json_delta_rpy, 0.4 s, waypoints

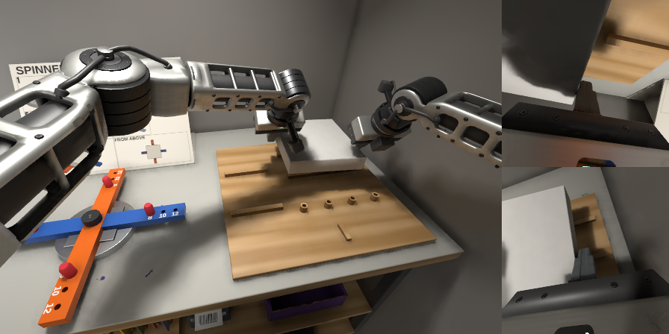R 671 -112 93, 53 21 -82, 38 -92 1, 0. L 660 108 94, 54 24 -81, -39 92 1, 0. Base. Head 15 38. Camera 124 22 409, 76 20 -61, 26 -97 0

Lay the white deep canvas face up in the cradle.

{"right": {"position": {"x": -87.3, "y": 70.0, "z": 2.9}, "rotation": {"roll": 0.6, "pitch": -0.1, "yaw": -7.3}}, "left": {"position": {"x": -59.5, "y": 56.7, "z": 1.4}, "rotation": {"roll": -0.7, "pitch": -0.2, "yaw": -7.7}}, "head": {"pan": -0.1, "tilt": 0.0}}
